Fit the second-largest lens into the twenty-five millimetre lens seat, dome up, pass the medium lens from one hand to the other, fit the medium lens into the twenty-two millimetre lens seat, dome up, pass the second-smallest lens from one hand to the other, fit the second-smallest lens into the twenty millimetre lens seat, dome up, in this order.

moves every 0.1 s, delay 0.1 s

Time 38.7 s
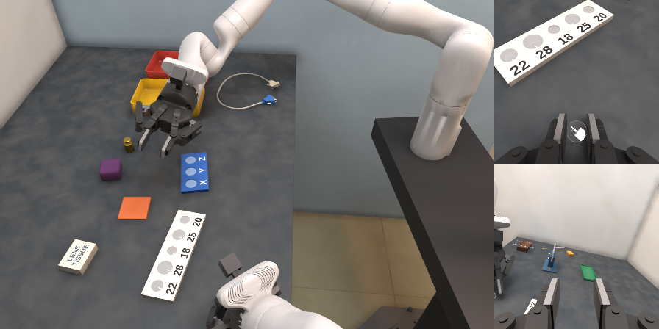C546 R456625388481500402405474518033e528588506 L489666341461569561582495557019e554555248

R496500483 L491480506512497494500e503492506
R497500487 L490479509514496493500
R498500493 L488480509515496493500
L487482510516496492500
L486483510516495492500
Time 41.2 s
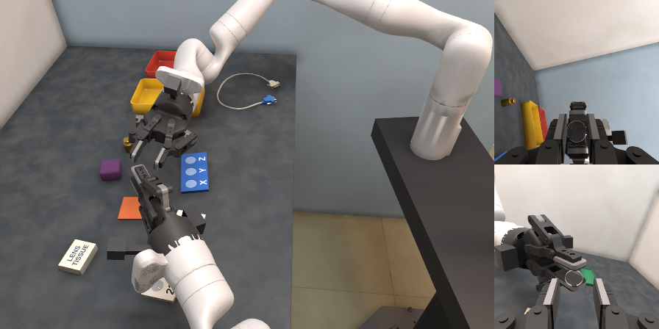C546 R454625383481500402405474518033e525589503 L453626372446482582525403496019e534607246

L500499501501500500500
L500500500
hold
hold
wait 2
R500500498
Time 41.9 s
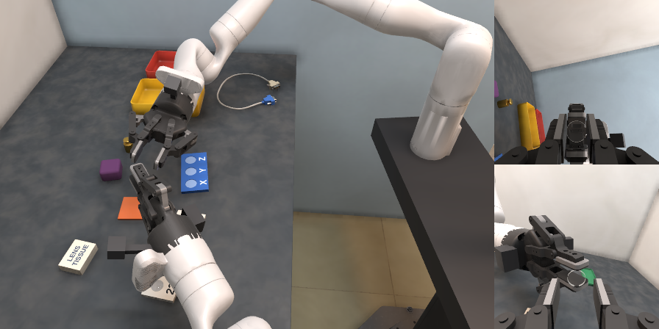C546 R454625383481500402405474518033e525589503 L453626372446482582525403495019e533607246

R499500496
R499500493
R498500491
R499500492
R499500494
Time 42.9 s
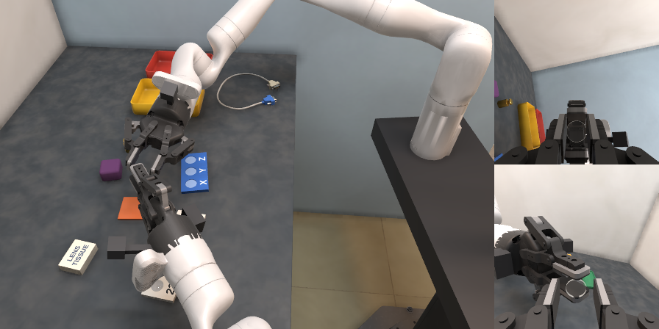C546 R454625378481500402405474518033e524589500 L453625372446482582525403495019e533607246

R500500500
R500499501500500500500
hold
hold
hold
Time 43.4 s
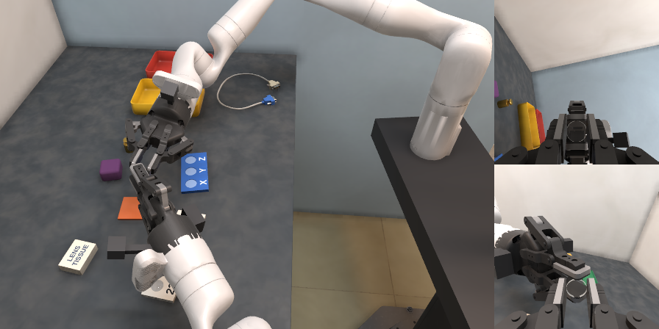C546 R454625378481500402405474518019e524588500 L453625372446482582526403495019e533607246

hold
R500500500500500500495
hold
hold
L501500500500500500510
L500500500500500500509
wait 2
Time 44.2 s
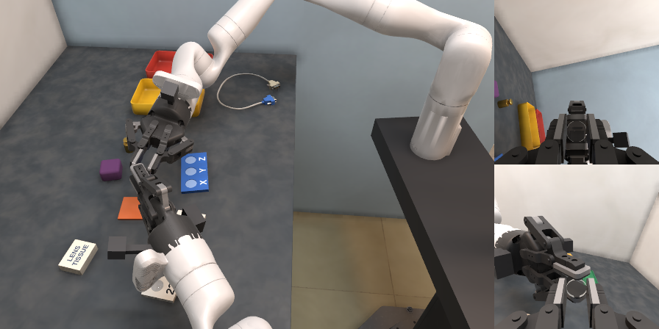C546 R454625378481500402405475518019e524589500 L453625372446482582526403495019e533607246

hold
L500500500
R501501501 L500499498
R502502503502499500500 L499499493
R502505505505499500500 L497497485
R503506507508498501500 L495495478
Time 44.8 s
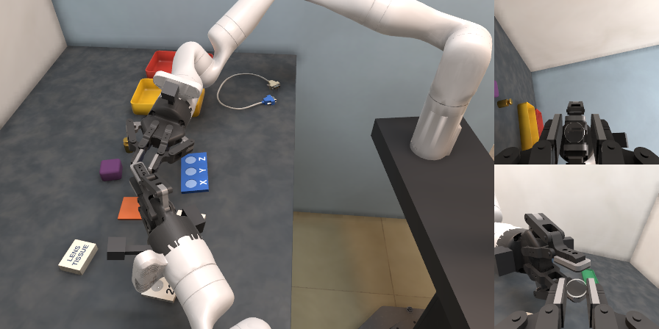C546 R454626379481502402405474518019e524588500 L453625371446481582526403495028e534607245

R506509506512497501500 L494492474
R506511505515496501500 L494492473
R506512503517495501500 L495493477
R506513503518495501500 L497494485
R506513502518495500500 L498495493
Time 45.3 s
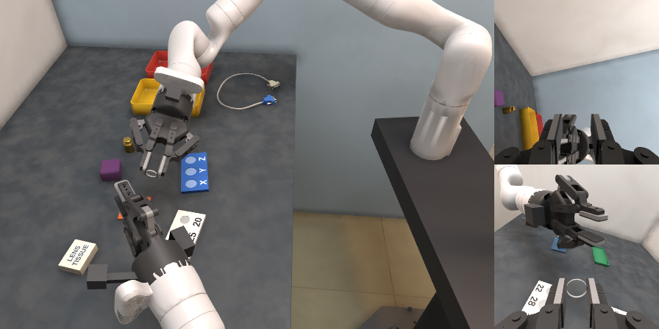C546 R457631382487524404405469505019e527574494 L450622357446482582525403495028e538602238

R505513501518495500500
R505514501518495501500
R505514501518495501500
R505514500518496501500 L500500500
R505513501519496501500
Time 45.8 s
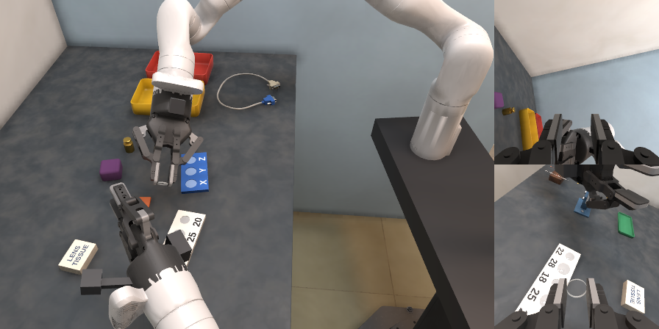C546 R460640383495557418406469484019e530559474 L449621356446482582526403495028e539600237

R505514501519495501500
R504513500518495501500
R504514500518496500500
R504514500518496501500
R504514499518495501500
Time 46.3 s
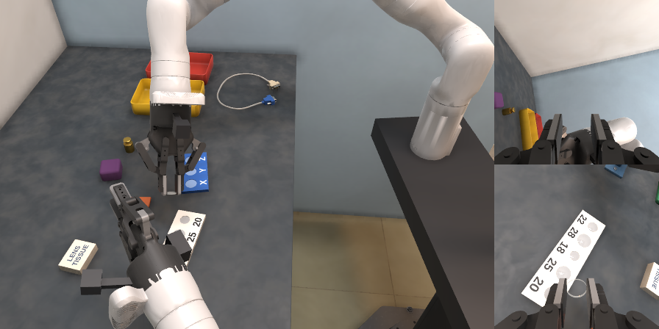C546 R462646384499579439409474468019e531554459 L449621356446482582526403495028e539600237

R504514500518495501500
R504515500518495501500
R504515500518496500500
R504515499518496500500
R503515499518495501500
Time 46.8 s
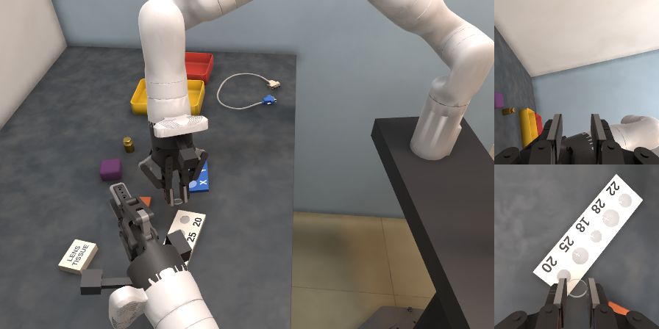C546 R464654384501595468413485454019e533555439 L449621356446482582526403495028e539600237

R502514500517495501500
R502513500515496500500
R502510500512497500500
R502508500508498500500
R501505500504499500500
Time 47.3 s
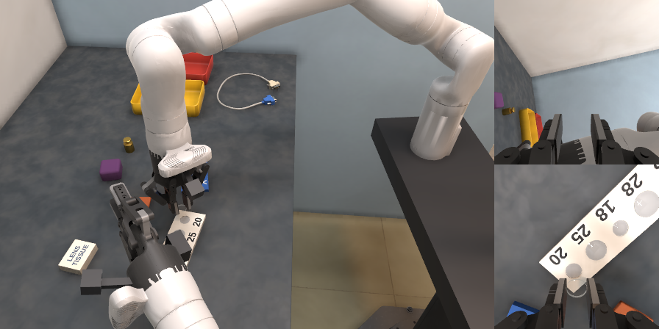C546 R465660384500600496417498445019e533562422 L449621356446482582526403495028e539600237

hold
hold
hold
hold
hold
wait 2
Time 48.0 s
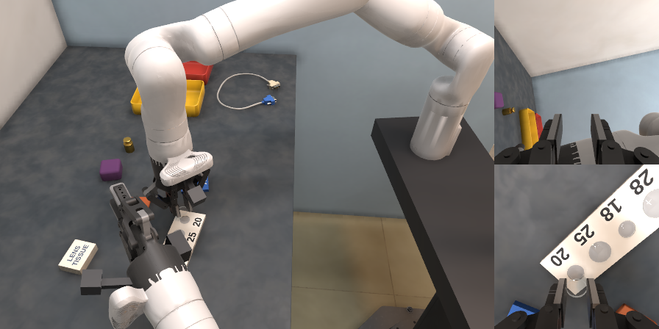C546 R465661384500600500417500444019e533563420 L449621356446482582526403495028e539600237

R500502500
R500504500
R500507500
R500509500
R501510500499500499500
R501510500
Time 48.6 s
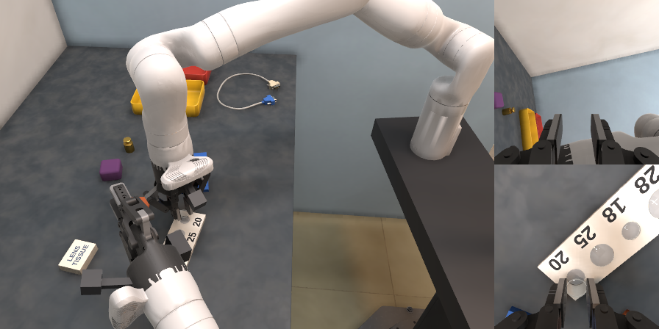C546 R465665384501600499417501444019e532565420 L449621356446482582526403495028e539600237

R500508501
R500506500
R500503500
R500502500500500500510
R500501500500500500508
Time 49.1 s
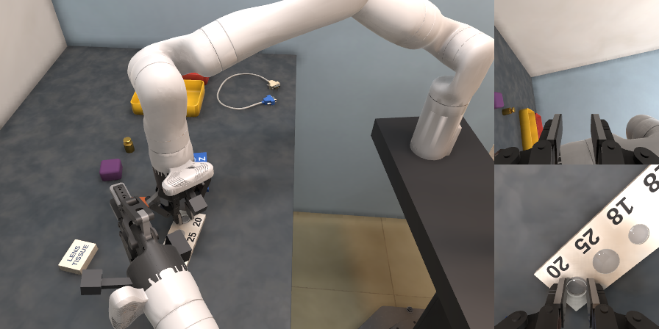C546 R465668385502600499417501444019e532566420 L449621356446482582526403495028e539600237

hold
hold
hold
hold
hold
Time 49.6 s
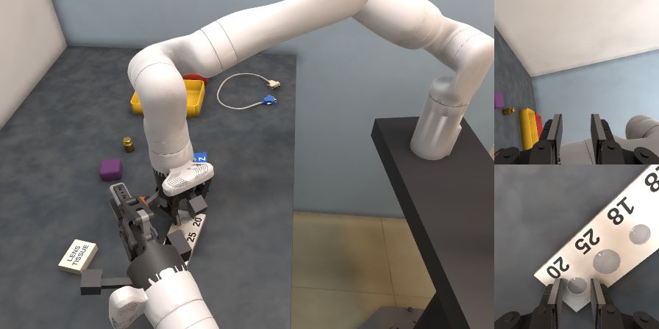C546 R465668385502600499417501444027e531566420 L449621356446482582526403495028e539600237

hold
R501494501
R503488502500500500533
R507478506
R512472511
R517465516e518466517
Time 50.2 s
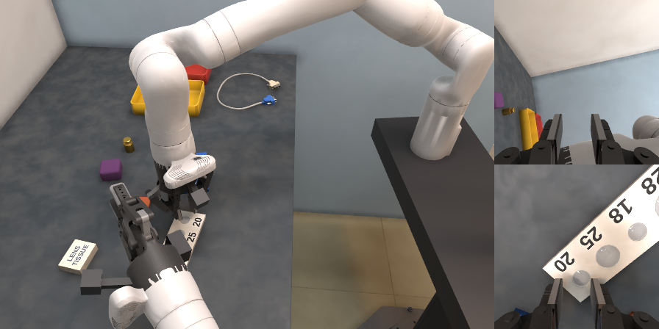C546 R468661387502600499417501444028e535558422 L449621356446482582526403495028e539600237

R522464519
R524469519
R522476517
R516484514
R510490509 L500500500
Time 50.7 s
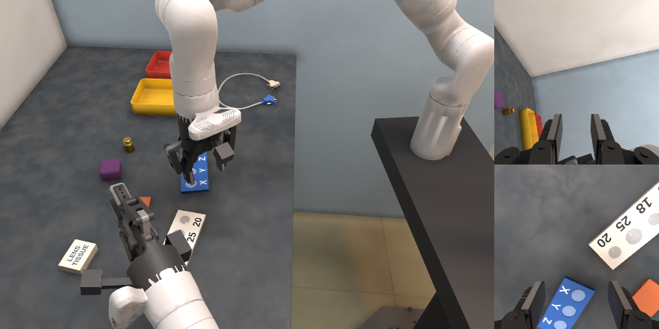C546 R479645396501600499417500444060e547542431 L449621356446481582526403495028e539600237

R505496503
R501499501
hold
R500500500
hold
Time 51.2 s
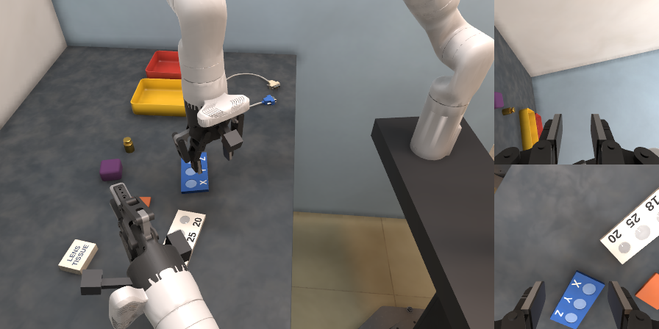C546 R481643398501600499417501444060e548540432 L449621356446482582526403495028e539600237

hold
hold
hold
hold
hold
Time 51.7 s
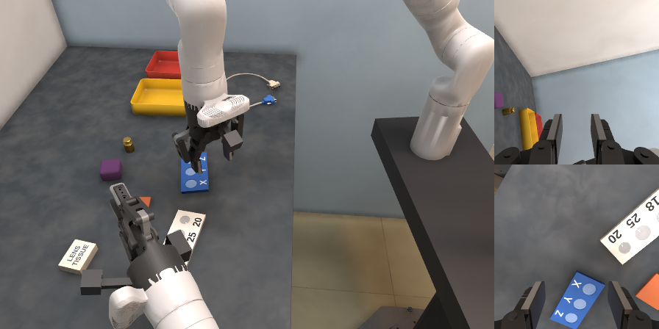C546 R481643398502600499417501444060e548541432 L449621356446482582526403495028e539600237

hold
hold
hold
hold
hold
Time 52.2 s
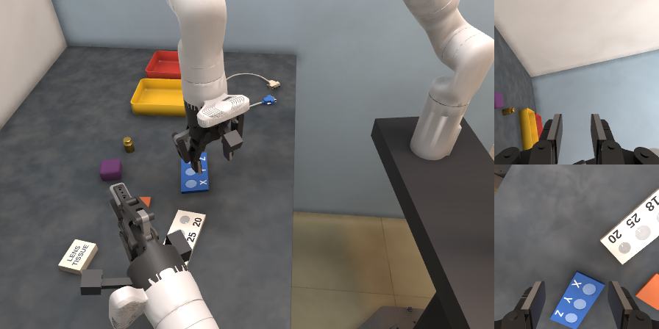C546 R481643398502600499417501444060e548541432 L449620356446482582526403495028e539600237

done
